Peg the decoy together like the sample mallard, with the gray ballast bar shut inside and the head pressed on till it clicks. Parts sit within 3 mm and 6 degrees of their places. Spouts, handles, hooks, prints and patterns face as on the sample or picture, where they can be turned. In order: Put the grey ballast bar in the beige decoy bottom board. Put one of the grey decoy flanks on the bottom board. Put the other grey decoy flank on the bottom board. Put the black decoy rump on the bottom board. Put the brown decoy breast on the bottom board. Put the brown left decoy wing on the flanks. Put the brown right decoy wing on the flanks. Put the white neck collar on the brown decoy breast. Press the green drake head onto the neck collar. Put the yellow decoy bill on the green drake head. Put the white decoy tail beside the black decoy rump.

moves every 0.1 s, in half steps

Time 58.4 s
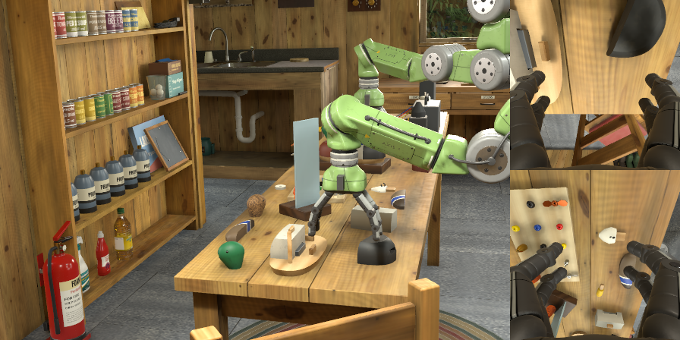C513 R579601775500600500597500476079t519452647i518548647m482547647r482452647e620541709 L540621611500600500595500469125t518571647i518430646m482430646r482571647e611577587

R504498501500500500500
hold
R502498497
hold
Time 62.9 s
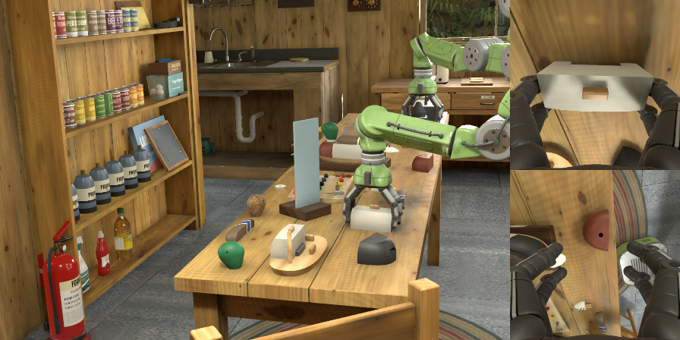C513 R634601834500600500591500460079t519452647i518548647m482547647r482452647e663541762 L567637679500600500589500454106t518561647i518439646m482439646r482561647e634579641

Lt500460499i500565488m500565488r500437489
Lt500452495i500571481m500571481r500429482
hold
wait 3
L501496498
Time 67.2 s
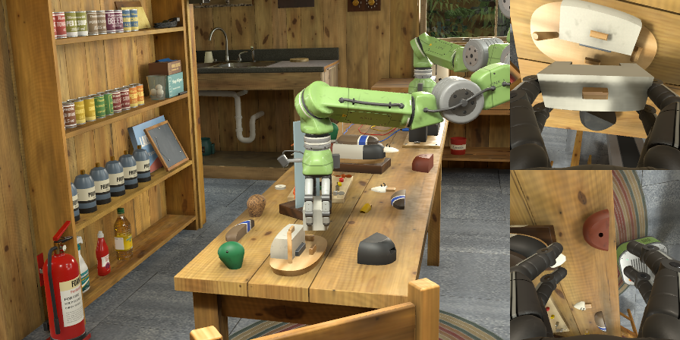C513 R634601834500600500591500460079t519452647i518548647m482547647r482452647e663541762 L527616627501600500519500598102t518559648i518441647m482441647r482559647e605554627

L488550482501540503500
L495550489501522503500
L501538496
L504520498
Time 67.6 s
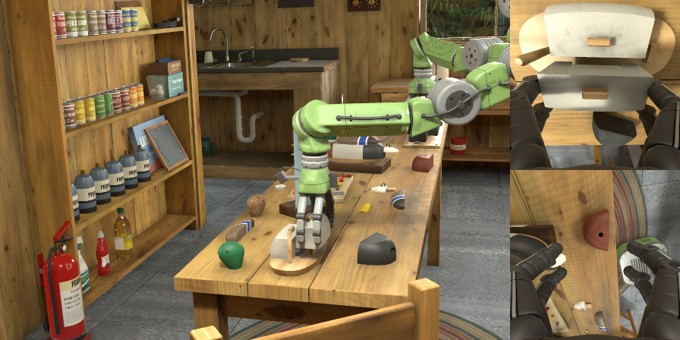C513 R634601834500600500591500460079t519452647i518548647m482547647r482452647e663541762 L526626625500600500533500594102t518559648i518441647m482441647r482559647e603554626

hold
hold
L499498502
L495500504
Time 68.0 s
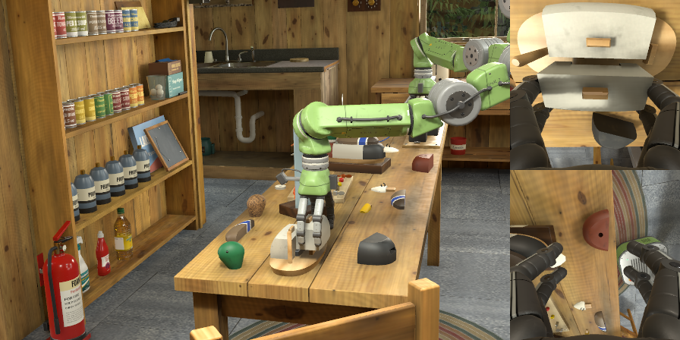C513 R634601834500600500591500460079t519452647i518548647m482547647r482452647e663541762 L526626626500600500533500595102t518559648i518441647m482441647r482559647e603555626

L491504506499500502500
L489512505
L496520502
L500522500
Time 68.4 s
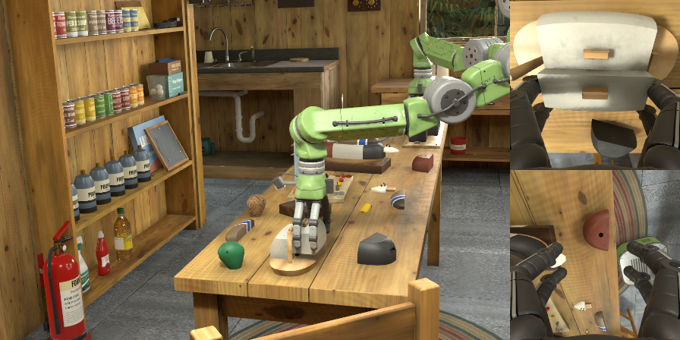C513 R634601834500600500591500460079t519452647i518548647m482547647r482452647e663541762 L524630627499600499532501595102t518559648i518441647m482441647r482559647e601554626

L504526498
L504526498
L504532498
L502534497
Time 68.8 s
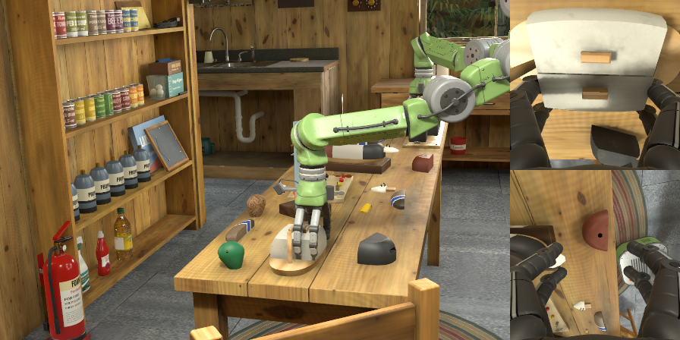C513 R635601834500600500591500460079t519452647i518548647m482547647r482452647e663541762 L524633627499600499532501595102t518559647i518441647m482441647r482559647e599553626

L502528497
hold
L504518498
L504512498
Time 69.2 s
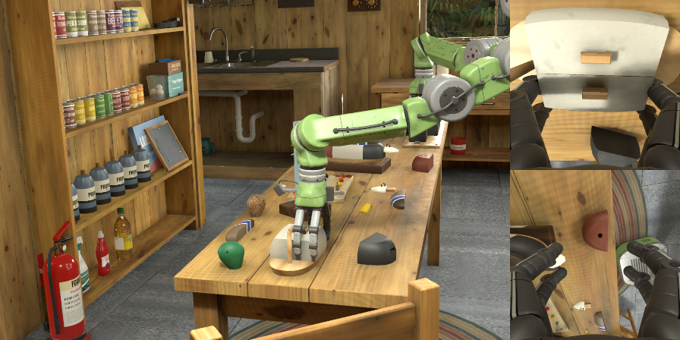C513 R635601834500600500591500460079t519452647i518548647m482547647r482452647e663541762 L524633627499600500532501595102t518559647i518441647m482441647r482559647e599553626

L504506498
L504500498
hold
L504500498
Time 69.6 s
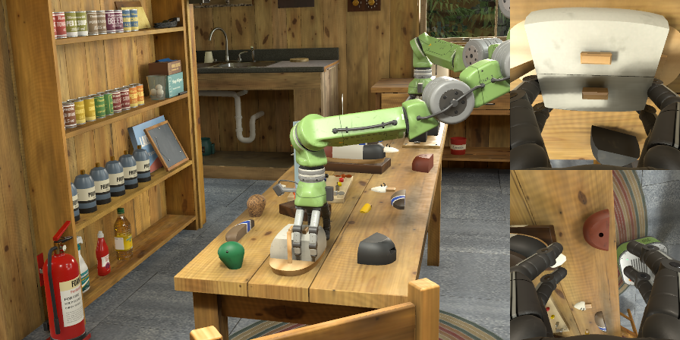C513 R634601834500600500591500460079t519452647i518548647m482547647r482452647e663541762 L524633627499600499533501595102t518559647i518441647m482441647r482559647e600554626

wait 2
Lt500466500i500556491m500556491r500445492
Lt500488501i500520501m500520501r500480501
Lt500501500i500499500m500499500r500501500
Lt500501500i500499500m500499500
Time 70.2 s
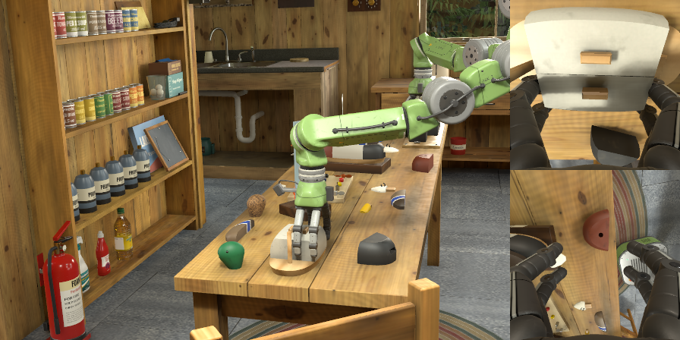C513 R634601834500600500591500460079t519452647i518548647m482547647r482452647e663541762 L524633627499600499533501595106t518561647i518439647m482439646r482561647e600554626

L502498497t500501500i500499500m500499500r500501500
Lt500501501i500499501m500499501r500501501
hold
L501494498
L503484499i500501500m500501500
L508462498500494500500t500500499i500500499m500500499r500500499
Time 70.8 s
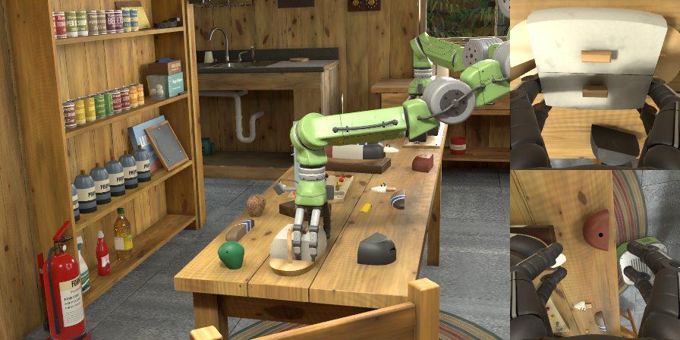C513 R634601834500600500591500460079t519452647i518548647m482547647r482452647e663541762 L524632627499600499533501595110t518563648i518437647m482437647r482562647e600554626

L517444497500486500500t500491500i500511501m500511501r500489501
L535438495500470500500t500474500i500535501m500535501r500465500
L555444494501452498500t500457496i500560491m500559491r500441491
L570466492501436498500t500459492i500557484m500556484r500444484
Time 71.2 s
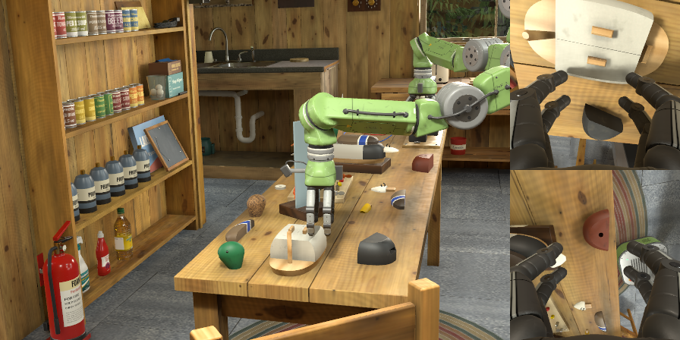C513 R634601834500600500591500460079t519452647i518548647m482547647r482452647e663541762 L530620626499600499512501599053t518538648i518469648m482469648r482531648e609558626

L578486492501426498500t500465487i500544477m500544477r500457478
L580500491501424498500t500523502i500463505m500463505r500537505
L582506490501422498500
L582516490502422497500t500531505
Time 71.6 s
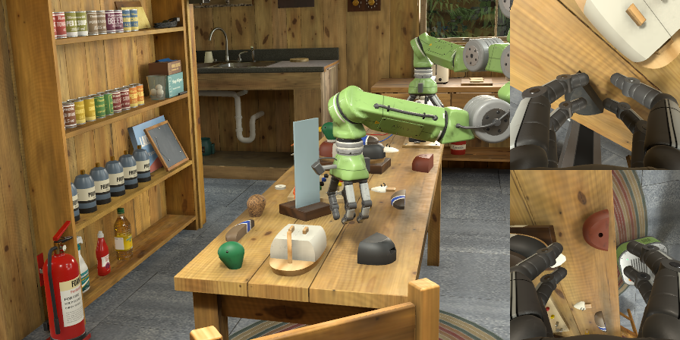C513 R634601834500600500591500460079t519452647i518548647m482547647r482452647e663541762 L546619625499600500459500591047t518535646i518472646m482470646r482530646e624566625

L578524492502426497500
L565524493499440497500
L549522495499456497500i500498500
L529514496501474498500
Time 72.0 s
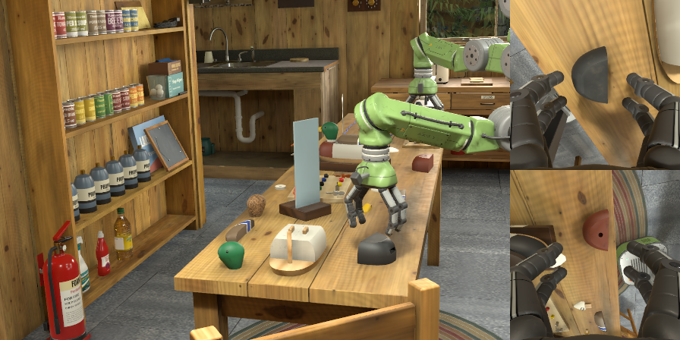C513 R634601834500600500591500460079t519452647i518548647m482547647r482452647e663541762 L560623624500600500424500565078t518547646i518453647m482453647r482547647e636572625

L512506496500488500500
hold
hold
hold
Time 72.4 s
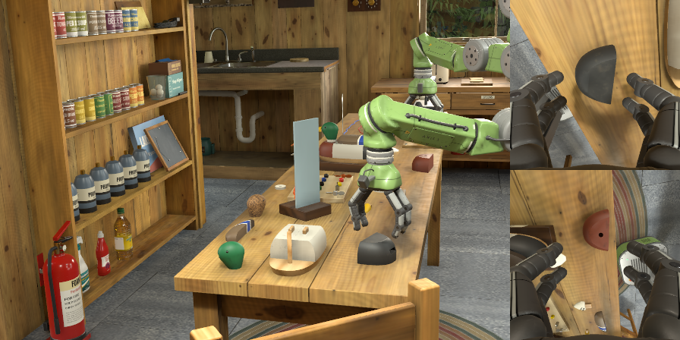C513 R634601834500600500591500460079t519452647i518548647m482547647r482452647e663541762 L561624623500600500420500560078t518547646i518453647m482453647r482547647e638572625

L503504499501502498500
L504510501
L503522499
L501534498
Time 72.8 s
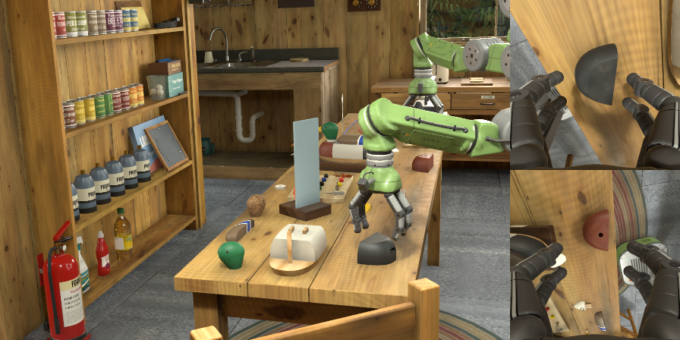C513 R634601834500600500591500460079t519452647i518548647m482547647r482452647e663541762 L562626624501600500421500561078t518547646i518453647m482453647r482547647e638573625

L501540498
L503538499
L503524499
L502510497
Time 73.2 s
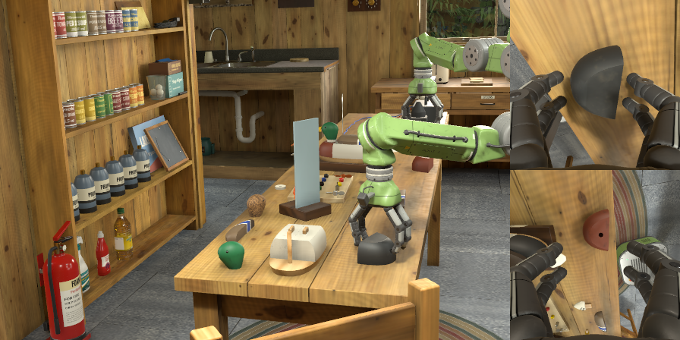C513 R634601834500600500591500460079t519452647i518548647m482547647r482452647e663541762 L562634624501600500421501561078t518547646i518453647m482453647r482547647e638575625

L502502497
hold
Lt500497500i500502500m500503500r500497500
Lt500491500i500508500m500509500r500492500
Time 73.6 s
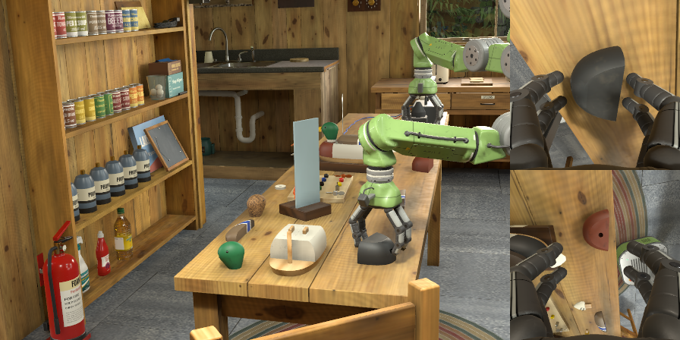C513 R634601834500600500591500460079t519452647i518548647m482547647r482452647e663541762 L562634623500600500421500561076t518545646i518454647m482454647r482546647e639575625

Lt500488500i500512500m500512500r500488500
Lt500488500i500512500m500512500r500488500
Lt500488500i500512500m500512500r500488500
Lt500499500i500512500m500512500r500488500
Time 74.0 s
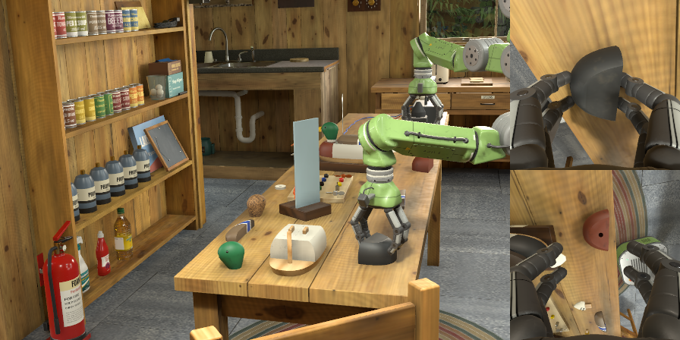C513 R634601834500600500591500460079t519452647i518548647m482547647r482452647e663541762 L562634624500600500421500561054t518534647i518464647m482465647r482535647e639575625

Lt500497499i500506499m500506499r500495499
Lt500490497i500515496m500515496r500486496
Lt500482496i500522494m500522494r500476493
L501500498t500482496i500523494m500523494r500475493
Li500523494
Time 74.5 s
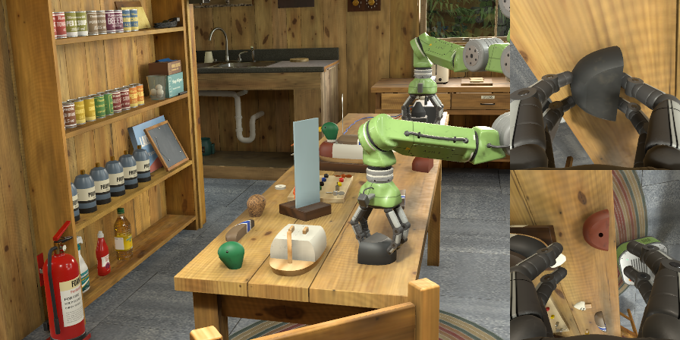C513 R634601834500600500591500460079t519452647i518548647m482547647r482452647e663541762 L562634624501600500421500561052t518533646i518466647m482466646r482534646e638575625

Lm500523494
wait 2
L501496498
L501490498
L499478502502496501500
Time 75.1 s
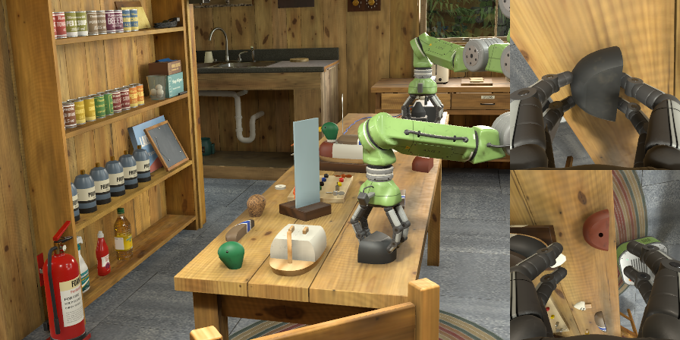C513 R634601834500600500591500460079t519452647i518548647m482547647r482452647e663541762 L562633624501600500421500561051t518533646i518466647m482467646r482534646e638575625

L494464506503488502500
L483444515504470505500
L469430525504452508500r500484496
L458428534504438512500t500489497i500515496m500516496r500486497
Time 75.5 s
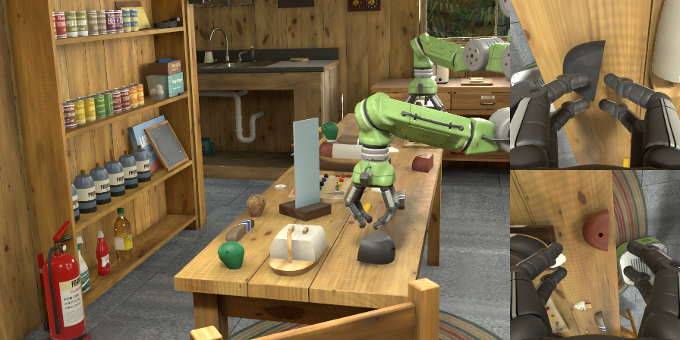C513 R634601834500600500591500460079t519452647i518548647m482547647r482452647e663541762 L557620628496600502408495538014t518517643i518487641m482487641r482513641e636573626

L453436541504430515500t500490499i500511498m500511498r500490499
L455462542503428514500t500507504i500489506m500488506r500512506
L470484526502452508500r500515506
hold
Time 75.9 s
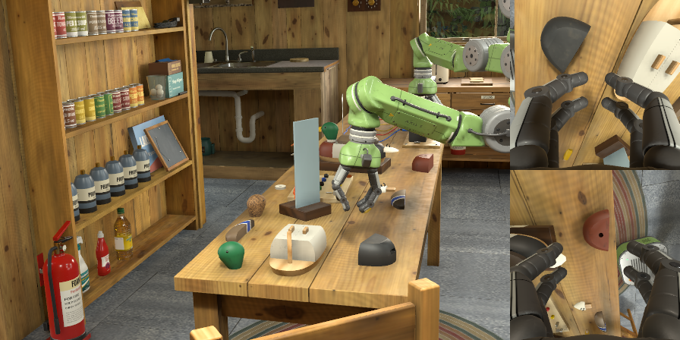C513 R634601834500600500591500460079t519452647i518548647m482547647r482452647e663541762 L548614635488599500401488499024t518521646i518481646m482481646r482520646e631571629

L501500498
L504500498502500501500
hold
Li500499500
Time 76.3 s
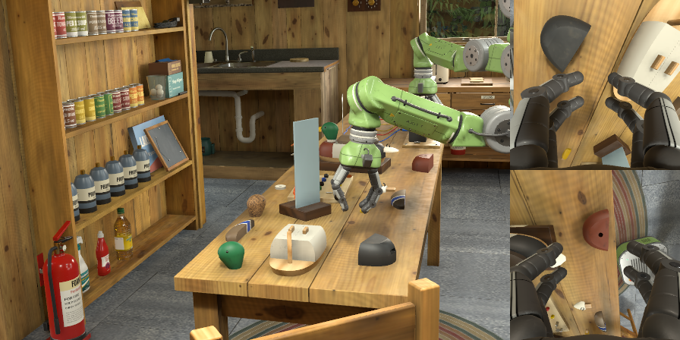C513 R634601834500600500591500460079t519452647i518548647m482547647r482452647e663541762 L549614635487599500401487498029t518523646i518478647m482477647r482523647e631572629

L502498497t500504500i500495500m500496500r500504500
L506492494500506500500t500509500i500490500m500490500r500510500
L513484487500516500500t500514500i500485500m500485500r500515500
L526476472501532503500t500517500i500483500m500483500r500517500
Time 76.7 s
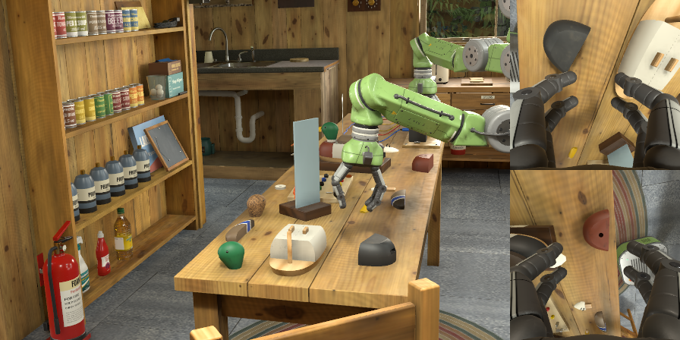C513 R634601834500600500591500460079t519452647i518548647m482547647r482452647e663541762 L550612634487599501401487506052t518534647i518467647m482467647r482533647e632571628

L540482459501548503500t500516500i500483500m500483500r500517500
L550510451501562503500t500511500
L548538450501562503500
L538560461501550503500
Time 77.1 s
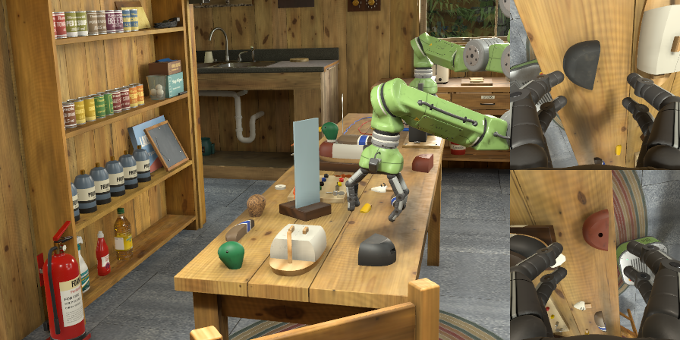C513 R634601834500600500591500460079t519452647i518548647m482547647r482452647e663541762 L560615624486599508413484546079t518548647i518453647m482453647r482547647e641573625

L524564475500532500500
L512548486500516500500
L503526495
hold
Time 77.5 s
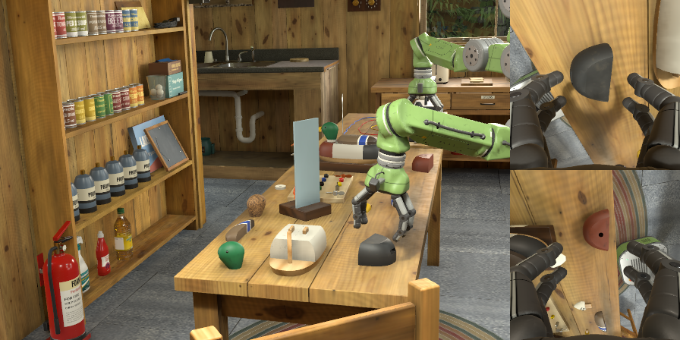C513 R634601834500600500591500460079t519452647i518548647m482547647r482452647e663541762 L562624622487599509418484555079t518548647i518453647m482453647r482547647e645576624

hold
L504498498
hold
hold
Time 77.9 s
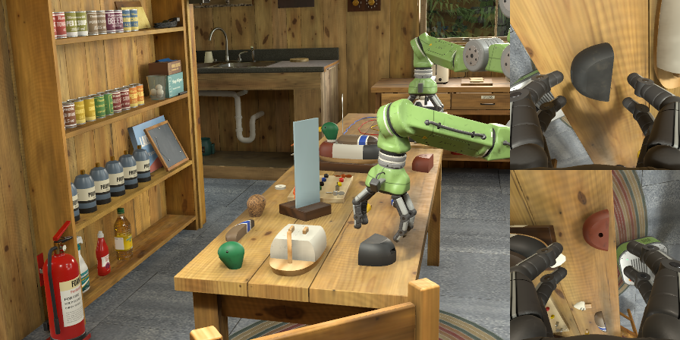C513 R634601834500600500591500460079t519452647i518548647m482547647r482452647e663541762 L562624622487599509418484555079t518548647i518453647m482453647r482547647e646576624

L502504497
L504514498498500499500
L504528498
L502540497
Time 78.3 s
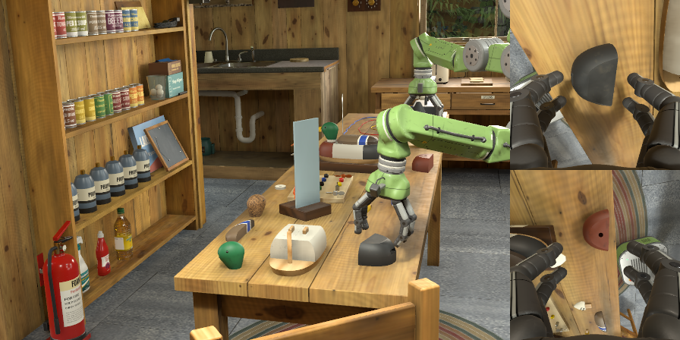C513 R634601834500600500591500460079t519452647i518548647m482547647r482452647e663541762 L562628622488599508418485555079t518548647i518453647m482453647r482547647e646576624

L502544497
L501538498
L501526498
L503514499
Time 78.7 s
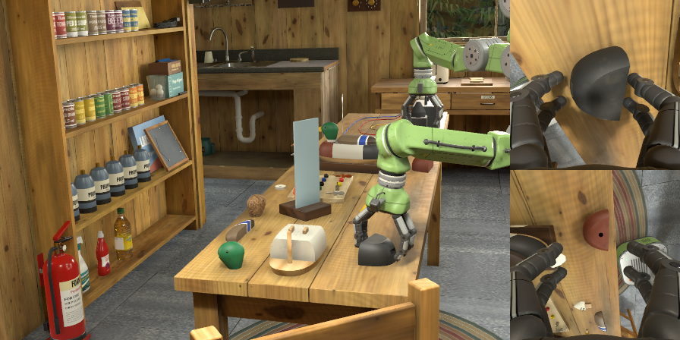C513 R634601834500600500591500460079t519452647i518548647m482547647r482452647e663541762 L562636622488599508418485555079t518548647i518453647m482452647r482547647e647578624

hold
hold
Lt500498500m500501500r500499500
Lt500493500i500506500m500506500r500493500
Lt500488500i500511500m500511500r500488500
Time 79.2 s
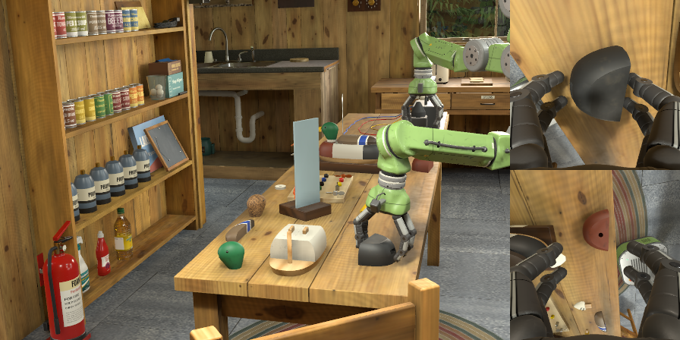C513 R634601834500600500591500460079t519452647i518548647m482547647r482452647e663541762 L562636622487599508418485555072t518544647i518455647m482455647r482544647e647578624

Lt500489500i500511500m500511500r500488500
Lt500489500i500512500m500512500r500488500
Lt500502500i500503500m500508500
Lt500495499i500510499m500509499r500491499
Lt500486497i500522495m500521495r500480495
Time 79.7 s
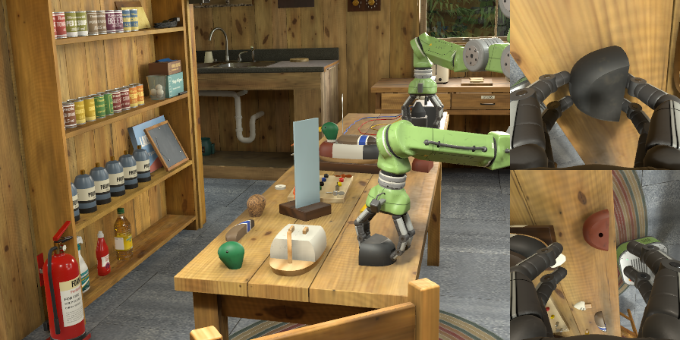C513 R634601834500600500591500460079t519452647i518548647m482547647r482452647e663541762 L562636622487599508418485555059t518537647i518462647m482463647r482537647e647578624

Lt500477494i500532491m500531491r500468491
Lr500468490
hold
Lr500470491
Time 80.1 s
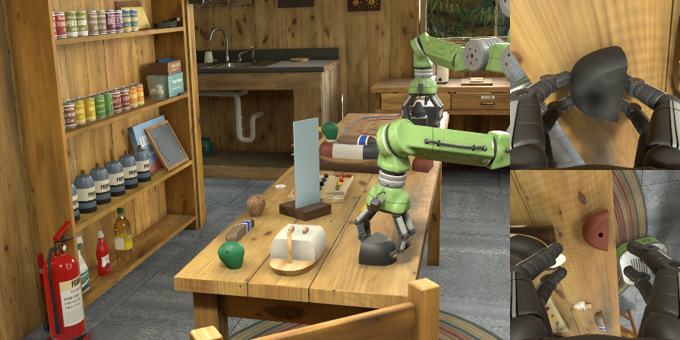C513 R634601834500600500591500460079t519452647i518548647m482547647r482452647e663541762 L562635622488599508418485555055t518535646i518464646m482464646r482535646e647578624

hold
hold
L501502498
L501498498
